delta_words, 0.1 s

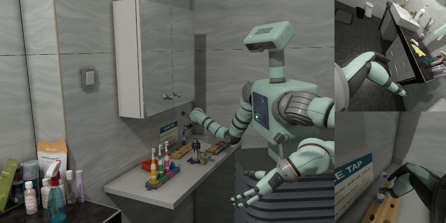R 114 516 1974, -53 79 30, 45 -5 89, 14, tips 13 21 104, 13 58 105, 6 36 62. L 190 367 775, -66 37 66, 49 -45 74, 81, tips 13 10 103, 18 -89 104, 3 -89 105. Base. Camera 1401, 0 19 98, 100 3 0

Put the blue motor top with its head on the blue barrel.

R right 13 down 6 away 3 tipnear 1 ccw 7 open 8t500495500i499505500m500500501 L right 0 tipaway 0 B500500500
